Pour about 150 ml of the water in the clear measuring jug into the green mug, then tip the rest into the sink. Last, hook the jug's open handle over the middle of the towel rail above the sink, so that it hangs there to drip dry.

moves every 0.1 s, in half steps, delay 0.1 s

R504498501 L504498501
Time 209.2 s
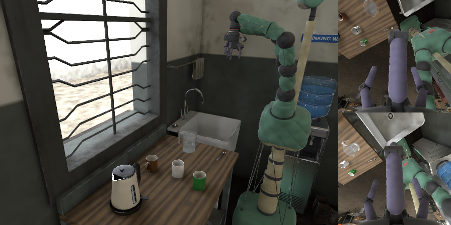C521 R634563739500600500547500588102e720517734 L608544652500600500547500588102e677515608

R507498504 L500502500
R513498509500504500500 L495510497500504500500
R524498518500508500500 L486528494500508500500
R537500527500512500500 L475546490500512500500
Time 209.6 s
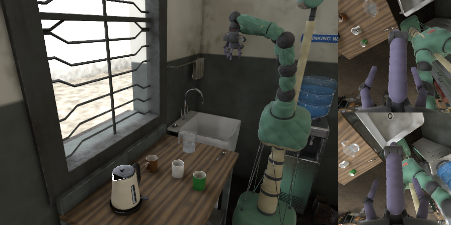C521 R635563740500600500548500588102e721517734 L607545651500600500548500588102e677515608

R551500542500516500500 L463566487500516500500
R562502553500520500500 L453584486500520500500
R571502563500524500500 L443600482502522499500
R577504568500526500500 L437608482502524499500
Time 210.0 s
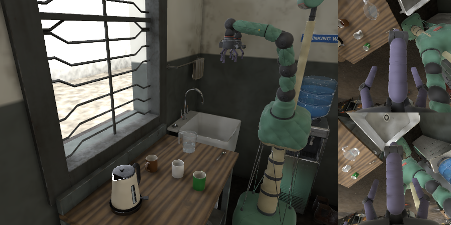C521 R643564747500600500557500582102e728516736 L600558649501600500557500583102e675516608

R581504569500526500500 L435612481502526499500
R581504569500526500500 L434612479502526501500
R581504569500526500500 L434612479502526501500
R581504569502526499500 L432612477502526501500
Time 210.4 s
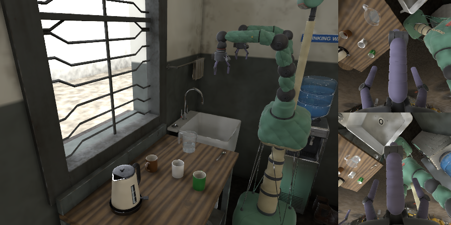C521 R656565759500600499569500573102e740515739 L588577646502600501568498573102e668519609

R579502568502526499500 L432614479501526502500
R576502566502526499500 L432614479501524502492
R570502559500524500500 L432614479502524501500
R562502551500520500500 L432612479502524501483
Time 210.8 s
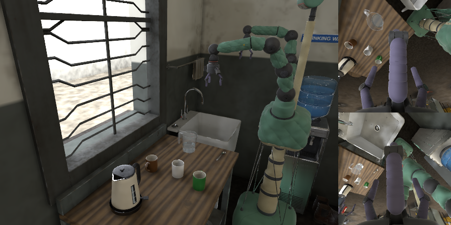C521 R669566771500600500579500561102e750515739 L576598642503600502579497562102e658524611

R548500539500516500500 L432612479502524501500
R535500528501510498500 L432612479503524503475
R521498515501506498500 L432614479503524503500
R510498508 L432614479503524503492
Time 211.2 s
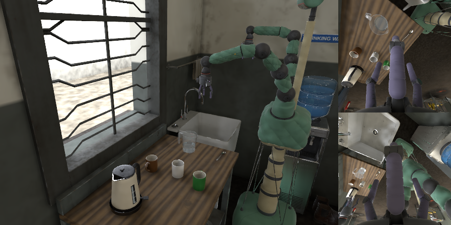C521 R677567778500600500585500553102e755515738 L564617639503600504587496550076e645532613

L432614479503524503500
R504498499 L432612479503524503490
L432612479503524503500
L433612481503524503489
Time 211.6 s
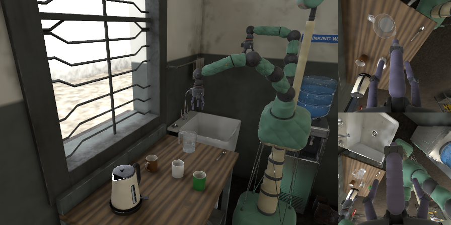C521 R677567778501600500585499553102e755515738 L552637635503600505593495536060e633545614

L437614482503522503500
L442614485503520503500
L454614490503516503500
L465612493503512503500
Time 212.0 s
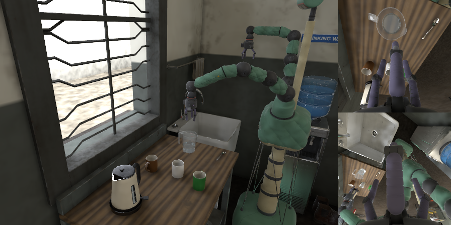C521 R677567778501600500585499553102e755515738 L541658632503600507597495524051e621562615

L479602500501508502500
L490588501
L497566505
L501546504
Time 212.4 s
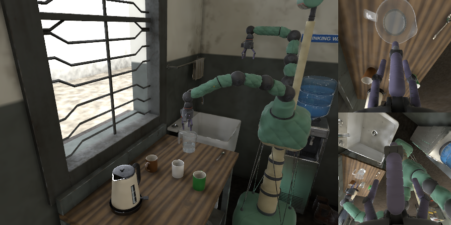C521 R677567778501600500585499553102e755515738 L537676631503600507598495519051e615577616

L501524504
L502510501501500502500
hold
hold
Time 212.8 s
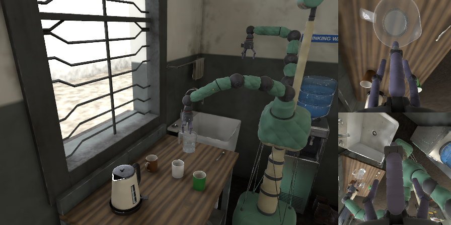C521 R677567778501600500585499553102e755515738 L537681632503600507598496519051e614581617

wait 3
R504496501 L504494501
R506496500 L506492500
hold
R506496500
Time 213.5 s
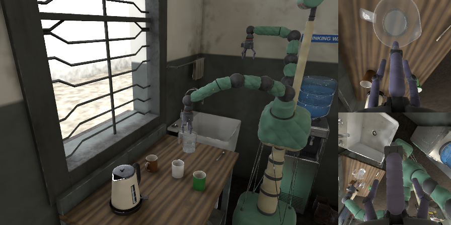C521 R678567778501600500585499553102e755515738 L537681632503600507598496519051e614580617

hold
hold
hold
L502504501
L502516501
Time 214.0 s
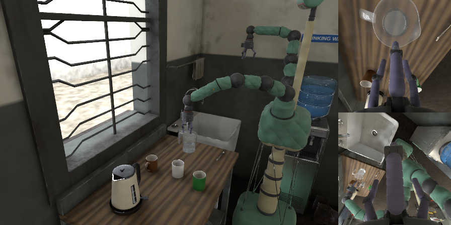C521 R678566778501600500585499553102e755515738 L537680632503600507598496519051e614580617

L503534503500502500500
L503550503
L504560505500502500500
L505566505500502500500
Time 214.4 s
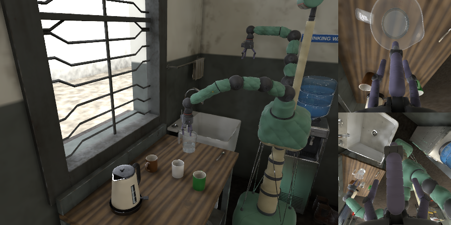C521 R678566778501600500585499553102e755515738 L537687633503600507598496518051e613584617

L505562505
L505556505
L505542503
L505528503501500502470
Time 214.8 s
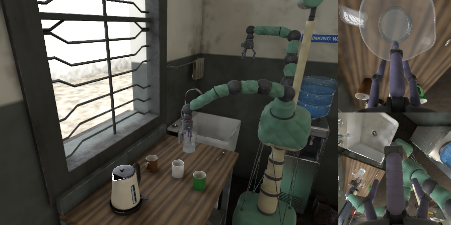C521 R678566778501600500585499553102e755515738 L537698633503600507598496518051e611592618

L502512499
L501504498
hold
hold
